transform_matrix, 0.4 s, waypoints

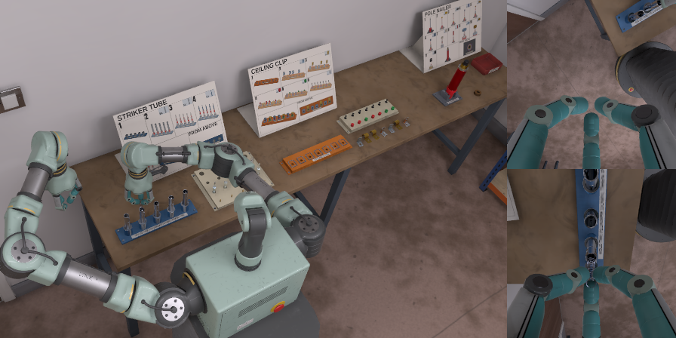R 518 92 180, 0 0 -100, -87 50 0, 6, tips 0 -11 146, 9 5 147, -9 5 146. L 471 332 388, 0 0 -100, 0 -100 0, 9, tips 0 13 147, 11 -6 146, -11 -6 147. Base. Camera -476 455 1687, 48 -40 -78, -52 -85 11
right matrix: -0.500 -0.866 0.001 0.518 -0.866 0.500 0.000 0.092 0.000 -0.001 -1.000 0.180; gripper: 0.006; thumb: 0.000 -0.011 0.146; index: 0.009 0.005 0.147; middle: -0.009 0.005 0.146
left matrix: 1.000 0.001 -0.002 0.471 0.001 -1.000 -0.001 0.332 -0.002 0.001 -1.000 0.388; gripper: 0.009; thumb: 0.000 0.013 0.147; index: 0.011 -0.006 0.146; middle: -0.011 -0.006 0.147
base: 0.000 0.000 0.000

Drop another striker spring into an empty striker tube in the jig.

right matrix: -0.500 -0.866 0.001 0.519 -0.866 0.500 0.001 0.092 -0.001 0.000 -1.000 0.173; gripper: 0.000; thumb: 0.000 0.001 0.140; index: -0.007 -0.006 0.136; middle: 0.006 -0.004 0.136
left matrix: 1.000 0.001 -0.001 0.471 0.001 -1.000 -0.001 0.332 -0.001 0.001 -1.000 0.388; gripper: 0.010; index: 0.011 -0.007 0.147; middle: -0.011 -0.007 0.147
